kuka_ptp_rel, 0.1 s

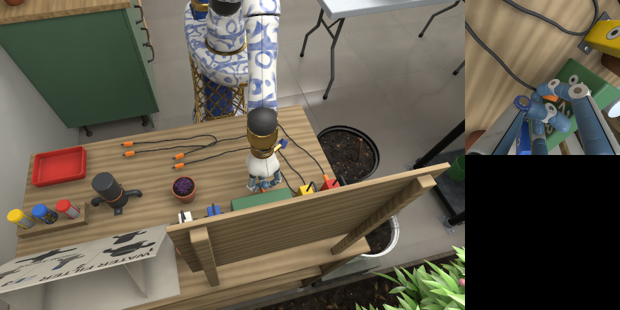R joints -3 46 -9 93 17 28 -19, 627 -29 46, 25 2 -97, 97 2 25, 15, tips 0 27 100, 8 -5 137, -7 -6 137. Torso joints 538. Base. Camera 956 -206 818, -51 13 -85, 25 97 0

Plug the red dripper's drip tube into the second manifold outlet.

PTP_REL {A1 0.27, A2 0.29, A3 0.33, A4 -0.52, A5 0.19, A6 -0.31, A7 -0.17}
GRIP(1.6)
